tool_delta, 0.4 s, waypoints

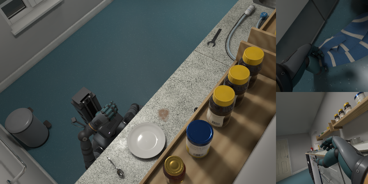R -319 1142 717, 45 13 88, 67 -70 -24, 45, tips 15 17 124, 21 77 125, 4 77 125, -13 77 122, -27 80 109. L -33 2121 952, 1 100 -2, -27 2 96, 35, tips 15 -20 125, 21 -71 126, 4 -68 125, -13 -68 121, -28 -72 109. Camera 2136, -11 82 56, 99 14 0

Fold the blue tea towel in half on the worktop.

R500500500500500500501t500500500i500500500m500500500r500500500l500500500 L501501503500500500484t500492500i500511499m500508500r500508500l500508500
